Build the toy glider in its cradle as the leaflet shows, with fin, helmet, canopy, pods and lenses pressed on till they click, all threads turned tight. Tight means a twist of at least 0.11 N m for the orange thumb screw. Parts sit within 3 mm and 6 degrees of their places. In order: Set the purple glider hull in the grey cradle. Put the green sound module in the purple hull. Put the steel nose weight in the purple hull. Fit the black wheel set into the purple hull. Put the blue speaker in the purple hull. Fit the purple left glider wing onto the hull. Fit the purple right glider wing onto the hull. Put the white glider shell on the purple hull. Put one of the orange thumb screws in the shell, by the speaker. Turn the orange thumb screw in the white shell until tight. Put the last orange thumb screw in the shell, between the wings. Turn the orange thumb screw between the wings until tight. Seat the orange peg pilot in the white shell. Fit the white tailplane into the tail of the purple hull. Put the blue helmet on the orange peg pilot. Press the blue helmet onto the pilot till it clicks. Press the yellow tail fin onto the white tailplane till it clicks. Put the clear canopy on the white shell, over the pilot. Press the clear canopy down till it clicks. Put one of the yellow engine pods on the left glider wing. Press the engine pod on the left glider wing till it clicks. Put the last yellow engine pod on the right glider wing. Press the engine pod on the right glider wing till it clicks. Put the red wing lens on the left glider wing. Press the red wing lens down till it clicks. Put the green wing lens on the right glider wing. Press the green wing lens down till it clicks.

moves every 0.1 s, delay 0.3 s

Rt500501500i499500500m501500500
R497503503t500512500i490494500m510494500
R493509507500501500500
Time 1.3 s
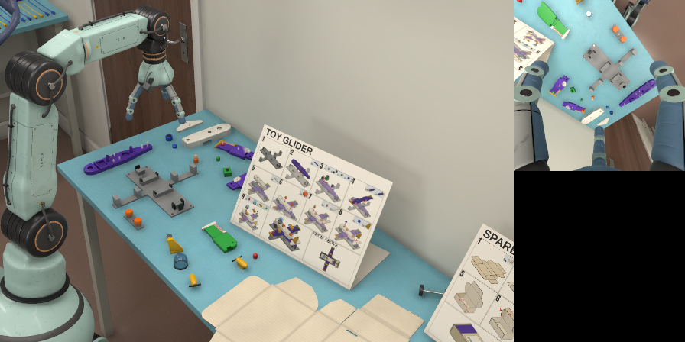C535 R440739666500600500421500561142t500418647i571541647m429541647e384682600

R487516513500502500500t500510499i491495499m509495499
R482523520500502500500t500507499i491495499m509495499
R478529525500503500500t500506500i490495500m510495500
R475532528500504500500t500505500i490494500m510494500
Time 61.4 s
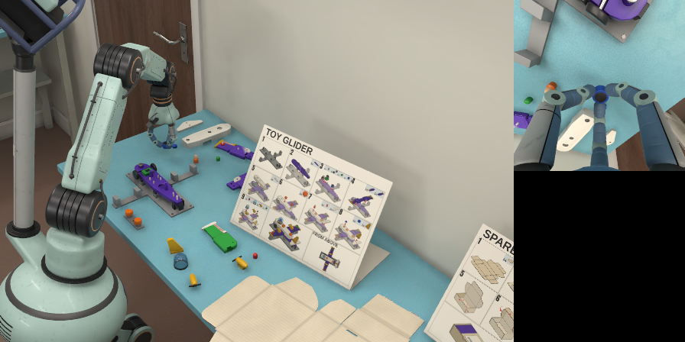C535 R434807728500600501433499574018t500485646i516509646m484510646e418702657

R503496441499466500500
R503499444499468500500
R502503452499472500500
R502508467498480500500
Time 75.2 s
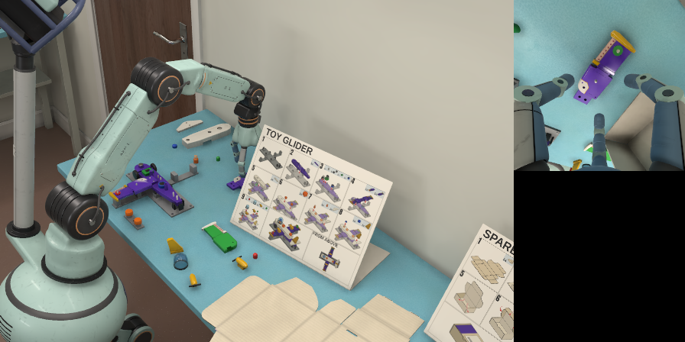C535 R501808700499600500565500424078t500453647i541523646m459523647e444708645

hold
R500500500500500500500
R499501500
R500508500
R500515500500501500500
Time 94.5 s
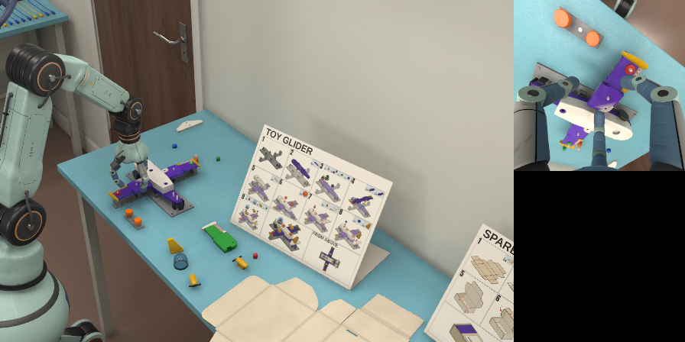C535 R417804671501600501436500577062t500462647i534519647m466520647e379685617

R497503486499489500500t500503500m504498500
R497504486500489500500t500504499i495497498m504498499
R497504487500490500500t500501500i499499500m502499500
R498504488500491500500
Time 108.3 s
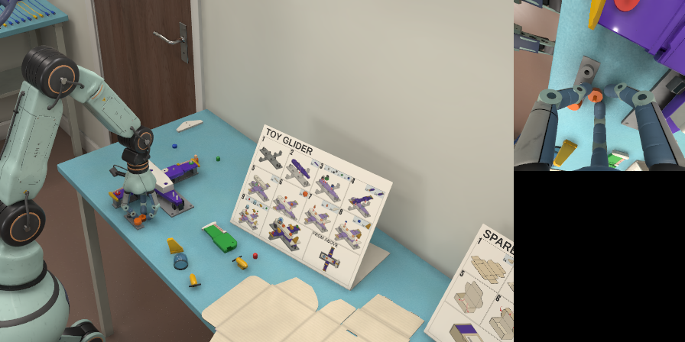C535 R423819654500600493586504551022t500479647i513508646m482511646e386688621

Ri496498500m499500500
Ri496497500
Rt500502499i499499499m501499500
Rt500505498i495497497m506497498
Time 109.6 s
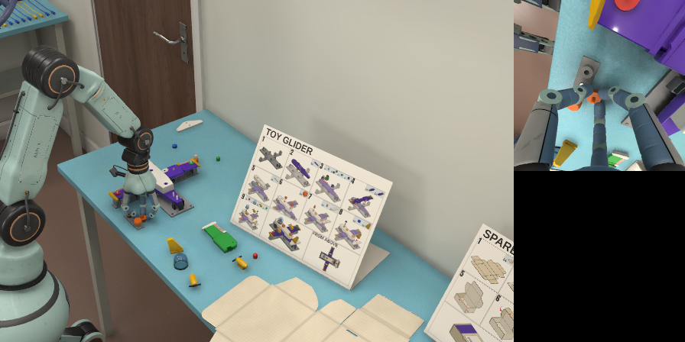C535 R423819654500600493586504551014t500481646i506504645m483511646e386688621

R498474504t500501500i500500501m501498500
R496475508
R491481516504495500500
R486487523508490501500i500500499m501498499
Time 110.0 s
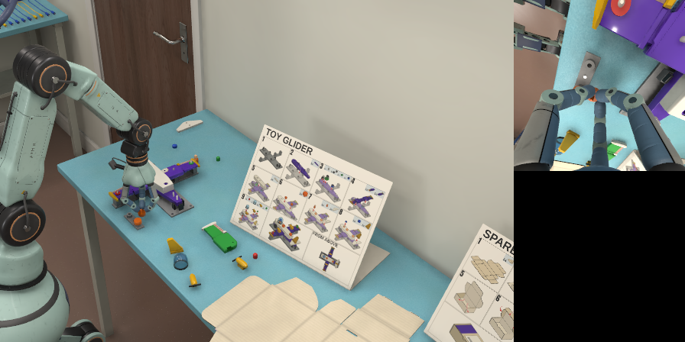C535 R424813654500600493586503551007t500485645i502501643m486509645e382686616

R483492527511487502500
R483495529513486503500t500502499i499500499m502498499
R483497531515484504500i499499499m503497498
R482498531516482505500t500503498i498499499
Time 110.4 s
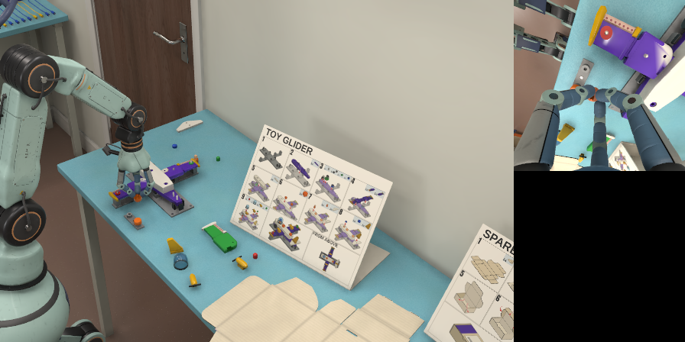C535 R420803661500600499582500558007t500484645i502501644m486509645e377683612

R482500531516481506500m504497498
R483501531517480508500
R484501531517479510500
R484502530517478512500
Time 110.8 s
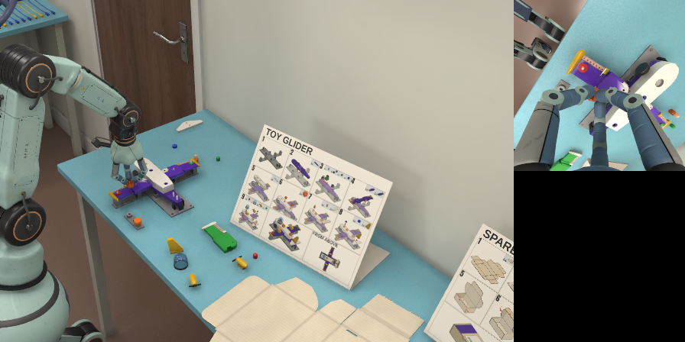C535 R412801675493598519566490575007t500484645i502501643m486509645e376683612

R485504530517478513500
R485505531516477514500
R485505531514477516500
R485506530512478517500
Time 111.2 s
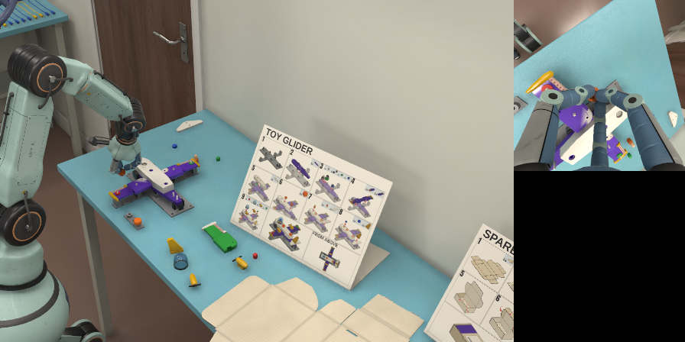C535 R404801689471589537542477588007t500484645i502501643m486509645e382686618

R485507530511478518500
R485508530510479518500
R485508530508480518500
R485508530506481517500
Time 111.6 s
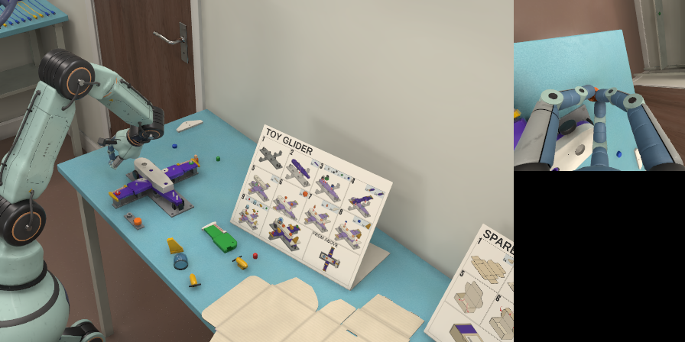C535 R396802703440571538517465592007t500484645i502501643m486509645e394697633

R485509529504482516500
R485511528503483516500
R488514523502485514500
R490516518501488512500
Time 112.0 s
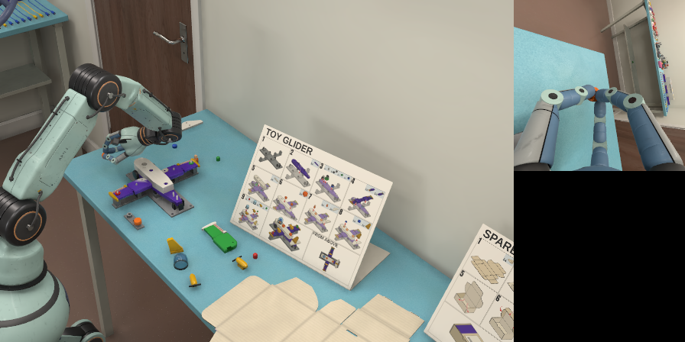C535 R389804716415548522499456590007t500484645i502501643m486509645e405716651

R494516511500491509500
R497513505500494506500
R499508501t500501500i500501500m501498499
R500503500500500501500
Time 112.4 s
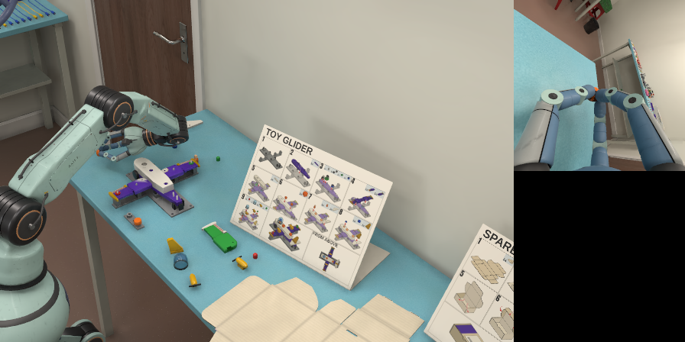C535 R383810725404528501487452587007t500484645i502501643m486509645e407740666

hold
R500500500t500501500i501500501m499499500
Rm500499500
R500504500
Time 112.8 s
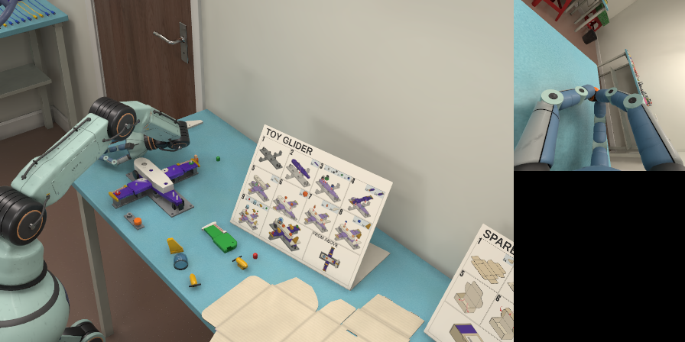C535 R383813726403523495485451586007t500484645i502502643m486509645e407749669

R500507500
R500507500t500501499
R500506500
Rt500499500i503502501m500499500
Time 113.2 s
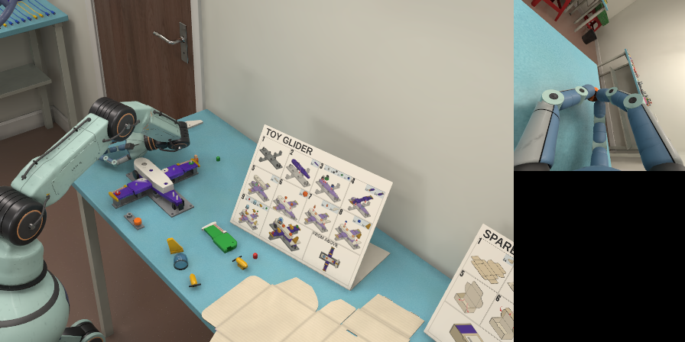C535 R383814726403523496485452586008t500484646i503502644m486509645e407749669

Rt500497501i510506502m498501501
Rt500496501i514508502m497501501
Rm497502501
Rm498501501
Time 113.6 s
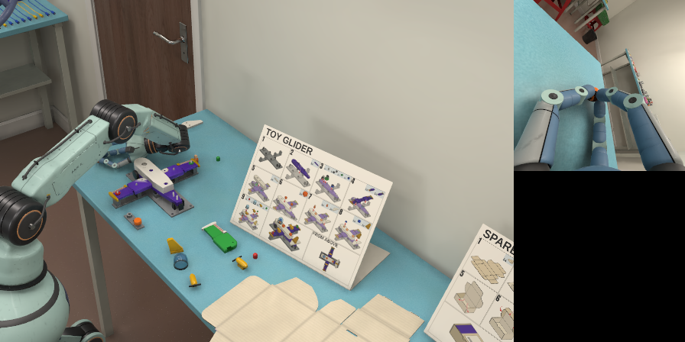C535 R383816726403523496485452586009t500484645i504502644m486509645e408751669

R500499500
R500495500500500498500
R500490500501500495500t500493500i506503500m495503500
R500489500501500489500t500487500i511506500m489506500
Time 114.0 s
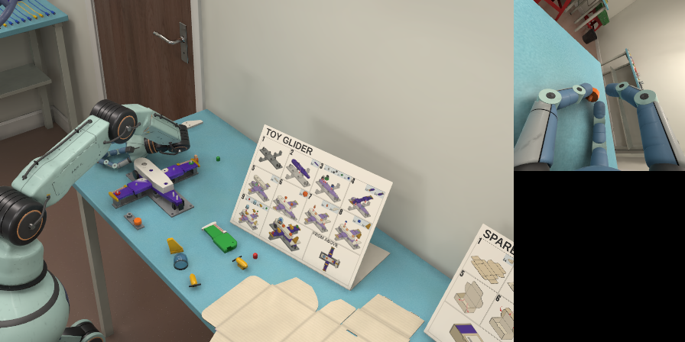C535 R383816726403523496485452586023t500480646i516510646m483510646e408751669

R499490500501500483500i510506500
R499491500501500478500
R499492500501500475500
R499492500501500474500
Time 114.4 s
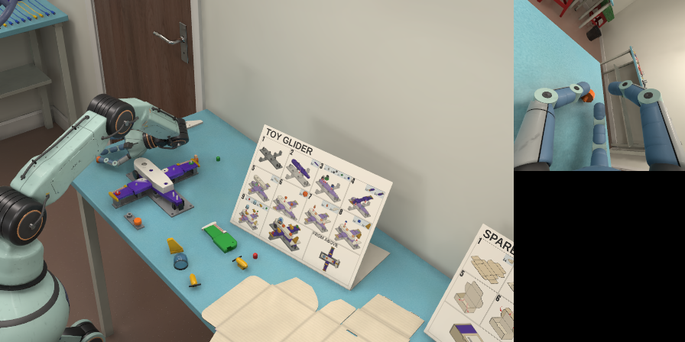C535 R383813726405531496481452586035t500473646i522512646m478513646e406744668

R498493500501499472500
R498495500501499471500
R498496500501500470500
R498497499501500471500
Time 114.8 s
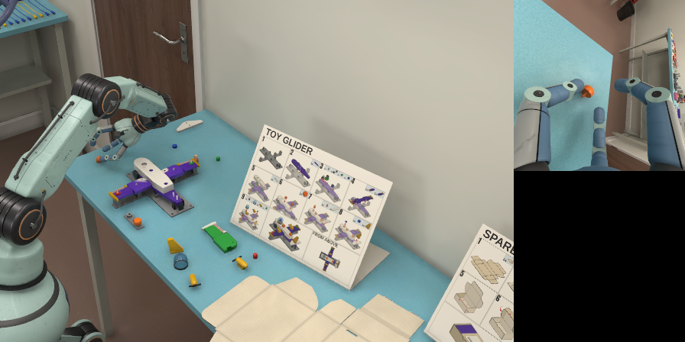C535 R383811726422562497466461585049t500467646i528516646m472516647e399726663

R497498500502500472500
R497501500502500474500
R497502500501500475500
R498503500500500478500
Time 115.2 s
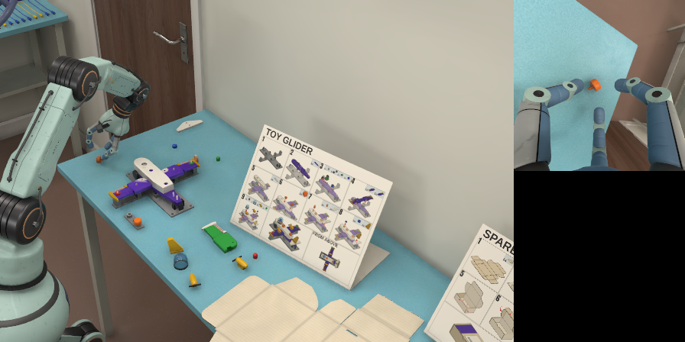C535 R383810726455589498452478585050t500467646i528516646m471516647e387710657

R498503500501500482500
R499502500501500490500
R500501500500500496500
hold
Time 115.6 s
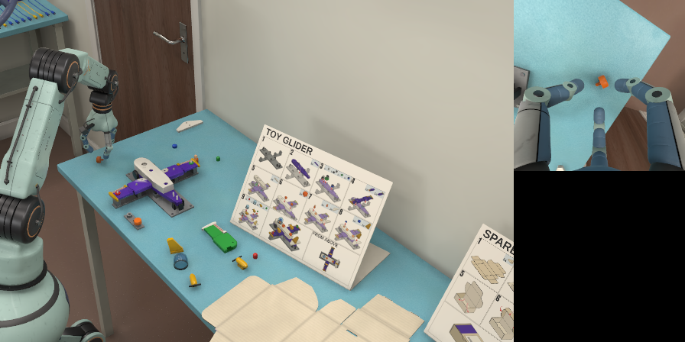C535 R383811726487599500447493585050t500467646i528516646m471516647e378704653

R500500500
hold
hold
hold
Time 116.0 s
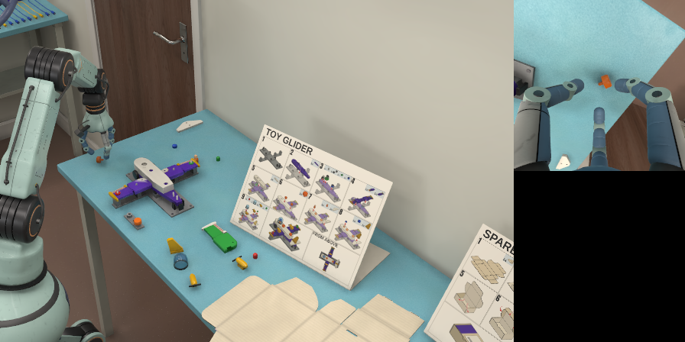C535 R383812726500600500447500585050t500467646i528516646m471516647e376703653

R499500499
hold
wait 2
R501506501
R501512501
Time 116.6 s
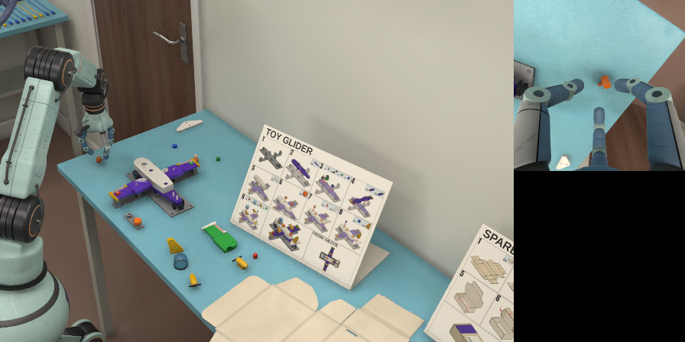C535 R382812726500600500447500585050t500467646i528516646m471516647e376703653

R501514501
R503513501
R505507500
R506500500
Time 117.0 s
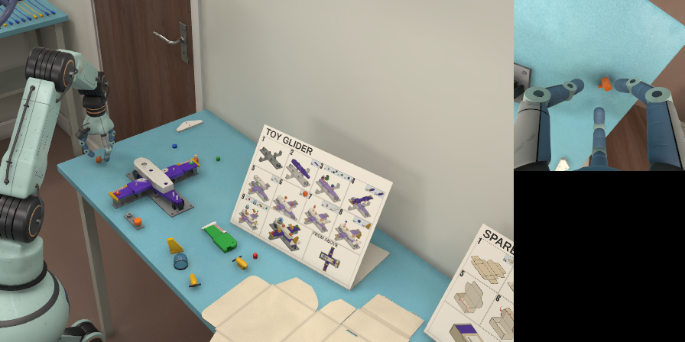C535 R383815726500600500447500585050t500467646i528516646m471516647e376704654

R507497500
R507497500
R506497500
R505496500
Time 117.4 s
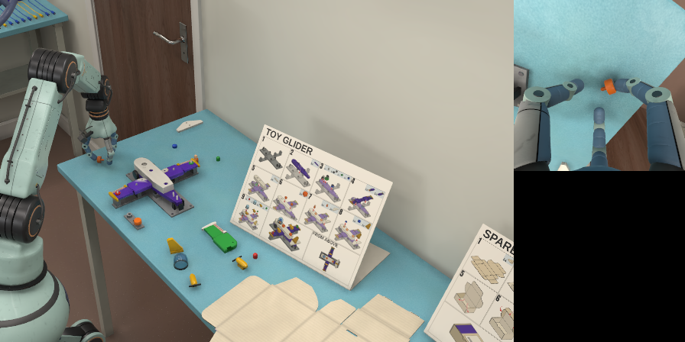C535 R385817726500600500447500585050t500467646i528516646m471516647e377705656

R502493500
R498492500
R497494500
hold
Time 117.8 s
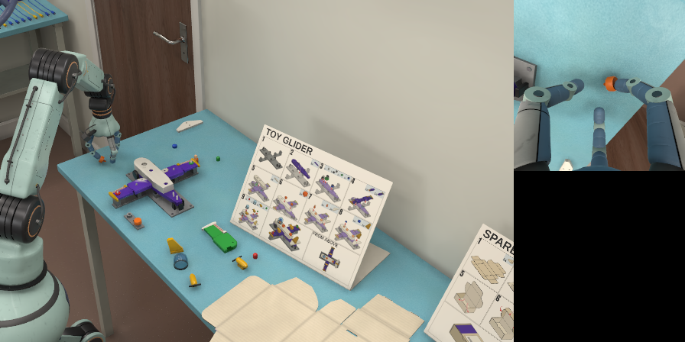C535 R387816726500600500447500585050t500467646i528516646m471516647e378705655

R500500500
hold
R500500500500500498500
R497497500499505488500
R494494500499511477500
